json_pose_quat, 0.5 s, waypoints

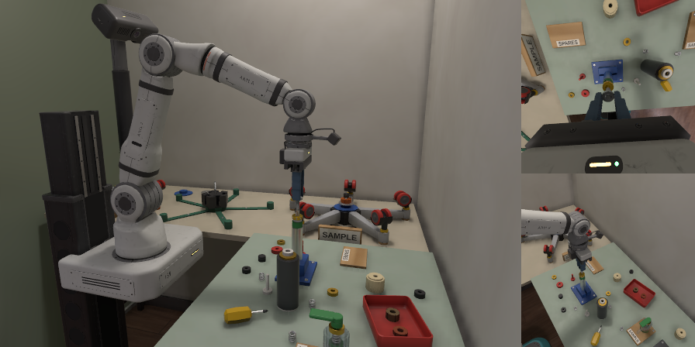R 523 29 218, -1 -1 -100, 0 -100 1, 22. Camera 704 -822 465, -30 93 -22, 95 31 -1
{"arm": {"position": [0.523, 0.029, 0.218], "rotation": [0.003, 1.000, 0.002, -0.004], "gripper": 0.022}}

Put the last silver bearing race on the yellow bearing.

{"arm": {"position": [0.522, 0.029, 0.193], "gripper": 0.000}}
